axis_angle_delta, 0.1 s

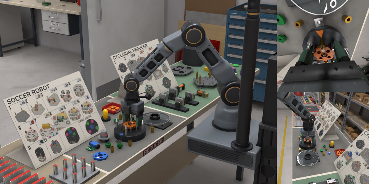R 429 236 58, 0 0 -100, -100 6 0, 61. Base. Camera -544 1677 899, 51 -78 -37, -84 -54 -2

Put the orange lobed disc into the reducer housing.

position: 0.0 0.0 -0.6; gripper: 5.5
base: 0.0 0.0 0.0
